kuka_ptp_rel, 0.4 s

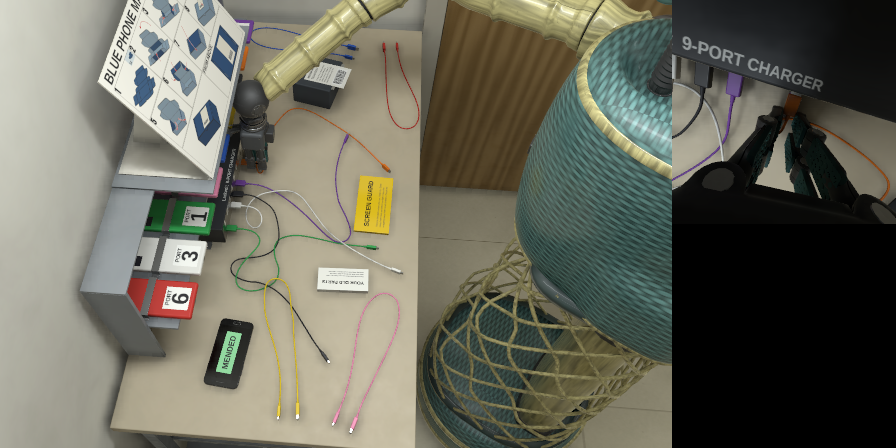R joints 89 3 63 70 98 63 -145, 815 165 39, 3 2 -100, 50 -86 0, 15. Torso joints 802. Base. Camera 59 898 1396, 30 -43 -85, -82 -57 0

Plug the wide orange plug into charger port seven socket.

PTP_REL {A1 0.39, A2 0.50, A3 -0.39, A4 1.42, A5 -1.89, A6 -2.24, A7 1.85}
GRIP(8.2)
